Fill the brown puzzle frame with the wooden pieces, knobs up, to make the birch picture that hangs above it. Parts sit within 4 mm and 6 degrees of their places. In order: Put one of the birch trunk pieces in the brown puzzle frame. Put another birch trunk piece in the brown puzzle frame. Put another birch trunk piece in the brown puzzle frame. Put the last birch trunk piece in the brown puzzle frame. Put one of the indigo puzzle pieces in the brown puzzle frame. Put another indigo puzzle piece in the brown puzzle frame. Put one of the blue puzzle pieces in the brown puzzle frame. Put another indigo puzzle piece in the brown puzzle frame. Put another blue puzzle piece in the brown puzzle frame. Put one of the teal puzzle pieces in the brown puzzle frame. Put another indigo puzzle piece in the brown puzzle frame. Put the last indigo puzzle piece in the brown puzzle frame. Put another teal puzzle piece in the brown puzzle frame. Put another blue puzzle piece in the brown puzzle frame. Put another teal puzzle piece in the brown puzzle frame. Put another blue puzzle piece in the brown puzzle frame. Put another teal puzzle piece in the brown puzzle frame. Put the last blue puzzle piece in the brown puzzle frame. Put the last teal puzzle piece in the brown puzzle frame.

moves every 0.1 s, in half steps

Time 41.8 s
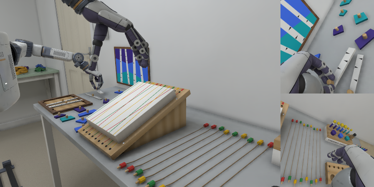C517 R486524376500600500597500525096t515488623i521606624m504606625r487607622l472604602e398485318 L421591604500600500400500502005t514464624i524444625m506443625r490460564l479461557e323520581

L497500501
L483500494500512500500
L462500486500528500500e477498494
L427500473498554499500e460500487
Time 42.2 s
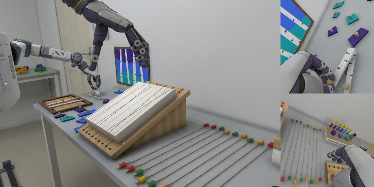C517 R486524376500600500597500525096t515488623i521606624m504606625r487607622l472604602e398485318 L416591603500600500401500514005t514464624i525444625m506443625r490460564l479461557e321519580

L399500463498576499500e453498483
L381500459498588499500
L377500457498592499500
L376500455497594501500
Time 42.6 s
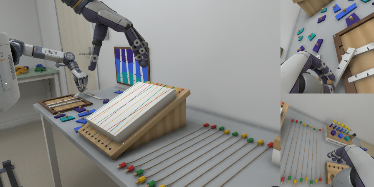C517 R486524376500600500597500525096t515488623i521606624m504606625r487607622l472604602e398485318 L393591595501600500426501567005t514464624i525444625m506443625r490460564l479461557e311518577

L376500455497594501500
L378500455497592501500
L381500459497588503500
L405504468497572503500
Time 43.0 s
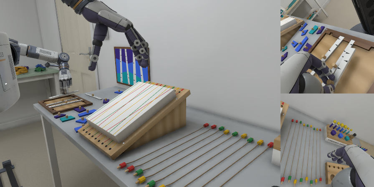C517 R486524376500600500597500525096t515488623i521606624m504606625r487607622l472604602e398485318 L369591586500600498477502597005t514464624i525444625m506443625r490460564l479461557e304516573

L437508479497548503500
L470508489499524502500
hold
hold
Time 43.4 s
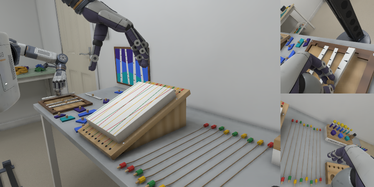C517 R486524376500600500597500525096t515488623i521606624m504606625r487607622l472604602e398485318 L364592585500600498493502600005t514464624i525444625m506443625r490460564l479461557e303515572

L500500500499500502500
hold
hold
L501516498511500504500
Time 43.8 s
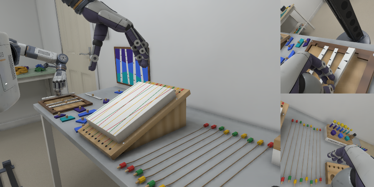C517 R486524376500600500597500525096t515488623i521606624m504606625r487607622l472604602e398485318 L364592585499600498493502600005t514464624i525444625m506443625r490460564l479461557e303515572

L502528494523502506500
L502526494519502505500
L501512496508500501500
L503504499499500497500
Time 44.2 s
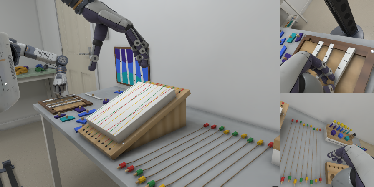C517 R486524376500600500597500525096t515488623i521606624m504606625r487607622l472604602e398485318 L364597584496600509493491599005t514464624i525444625m506443625r490460564l479461557e303514572

L503504499495500496500
L498504499496498499500
L496506501496498505500
L497506501495500507500
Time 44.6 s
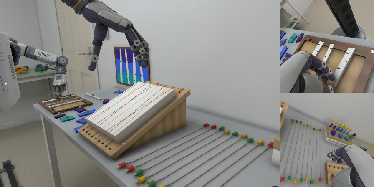C517 R486524376500600500597500525096t515488623i521606624m504606625r487607622l472604602e398485318 L363598584496600506493494600005t514464624i524444625m506443625r490460564l479461557e303514572

L502506501492500505500
L502504501491502501500
L502504501491502497500
L499504502492500493500
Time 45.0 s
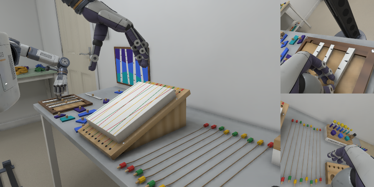C517 R486524376500600500597500525096t515488623i521606624m504606625r487607622l472604602e398485318 L364599584496600500494500600005t514464624i524444625m506443625r490460564l479461557e306515574

L497506503495498492500
L497506503
hold
hold
Lt501498500
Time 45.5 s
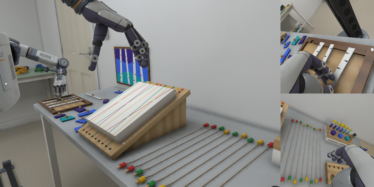C517 R486524376500600500597500525096t515488623i521606624m504606625r487607622l472604602e398485318 L364599584499600498493502600006t515464625i525444626m506443625r490460564l479461557e305515573

L502502501t500499500i500501500
Lt500501500i500499500m500499500
L500496500t500503500i500496500m500496500
L500476500t500505500i500494500m500494500
L502458501500498500500t500510500i500488500m500490500r500500501l500500501
L515462505500486500500t500507500i499491500m500493500r500500502
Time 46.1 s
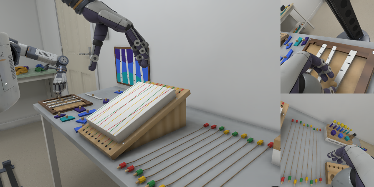C517 R486524376500600500597500525096t515488623i521606624m504606625r487607622l472604602e398485318 L364594584499600498492502600021t514471625i525436625m506435625r490460564l479461558e304515573

L533478510500470500500l500500502
L563494519500440500500e505510504
L590500528501414498500e505512504
L604500531503400499500e507508505
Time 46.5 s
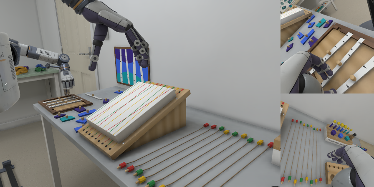C517 R486524376500600500597500525096t515488623i521606624m504606625r487607622l472604602e398485318 L375593588499600498458502591026t514473624i524432625m506433625r490460566l479461559e305516573

L607500533503396499500
L608500531503398499500
L605500532503400499500
L596498529503408499500
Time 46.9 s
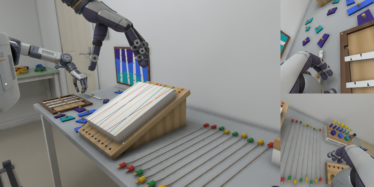C517 R486524376500600500597500525096t515488623i521606624m504606625r487607622l472604602e398485318 L398593595500600499406500535026t514474624i524432625m506433625r490460566l479461559e307515575

L582500526503420499500
L573500522503430499500
L560508516503444499500
L547516511501458498500
